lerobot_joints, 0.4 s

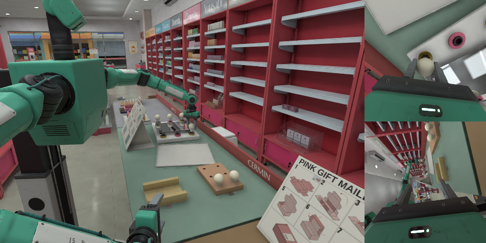R joints 55 86 -99 105 3 56 -47, 413 -350 183, 22 96 -16, 0 -16 -99, 74. L joints 80 66 -108 66 98 -64 -122, 580 633 89, -1 -1 -100, -86 51 0, 44. Torso joints 755. Base. Camera 465 -875 618, 3 95 -30, 100 -4 -2
{"right_j1.pos": 55.5, "right_j2.pos": 86.1, "right_j3.pos": -99.2, "right_j4.pos": 104.6, "right_j5.pos": 3.1, "right_j6.pos": 56.2, "right_j7.pos": -46.5, "right_grip.pos": 67, "left_j1.pos": 80.3, "left_j2.pos": 66.4, "left_j3.pos": -107.6, "left_j4.pos": 66.3, "left_j5.pos": 98.4, "left_j6.pos": -64.4, "left_j7.pos": -122.3, "left_grip.pos": 40, "t1.pos": 754.8, "forward.pos": 0.0, "left.pos": 0.0, "turn_left.pos": 0.0}

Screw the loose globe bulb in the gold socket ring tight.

{"right_j1.pos": 55.4, "right_j2.pos": 86.1, "right_j3.pos": -99.2, "right_j4.pos": 104.5, "right_j5.pos": 3.1, "right_j6.pos": 56.2, "right_j7.pos": -46.6, "right_grip.pos": 67, "left_j1.pos": 78.5, "left_j2.pos": 66.7, "left_j3.pos": -104.5, "left_j4.pos": 66.3, "left_j5.pos": 96.5, "left_j6.pos": -65.4, "left_j7.pos": -156.4, "left_grip.pos": 35, "t1.pos": 754.9, "forward.pos": 0.1, "left.pos": -0.1, "turn_left.pos": 0.0}
